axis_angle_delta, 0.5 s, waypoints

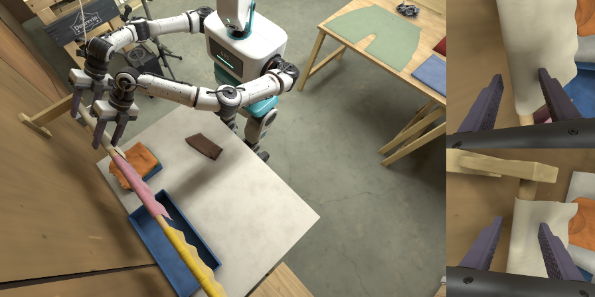R 721 -160 457, 71 -2 -71, -71 2 -71, 54. L 726 10 457, 71 -3 -71, -71 2 -71, 54. Base. Camera 640 562 1152, -26 -33 -91, -74 68 -4

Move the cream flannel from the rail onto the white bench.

left position: -1.6 0.1 0.1; gripper: 4.9
base: 0.0 0.0 0.0
